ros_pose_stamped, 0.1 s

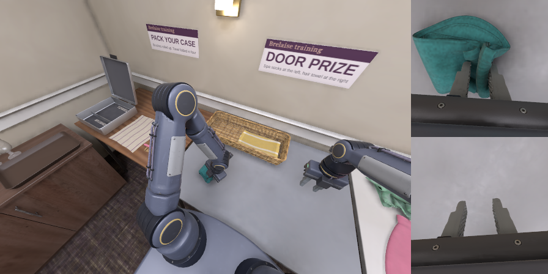R 441 -214 982, 0 0 -100, 0 -100 0, 36. L 365 177 822, 9 18 -98, -41 -89 -20, 24. Base. Camera 41 38 1519, 59 33 -74, 49 -87 0
right_pose: {position: {x: 0.4414, y: -0.2139, z: 0.9816}, orientation: {x: 1.000, y: -0.002, z: 0.000, w: 0.001}}
right_gripper: {position: 0.0363}
left_pose: {position: {x: 0.3655, y: 0.1768, z: 0.8224}, orientation: {x: -0.972, y: 0.212, z: -0.024, w: 0.100}}
left_gripper: {position: 0.0242}
base: {forward: 0.0000, left: 0.0000, turn_left: 0.000}

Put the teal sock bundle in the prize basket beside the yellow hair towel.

right_pose: {position: {x: 0.4417, y: -0.2138, z: 0.9816}, orientation: {x: 1.000, y: -0.002, z: 0.000, w: 0.001}}
left_pose: {position: {x: 0.3668, y: 0.1802, z: 0.8209}, orientation: {x: -0.972, y: 0.213, z: -0.020, w: 0.097}}
left_gripper: {position: 0.0142}
base: {forward: -0.0001, left: -0.0002, turn_left: 0.000}
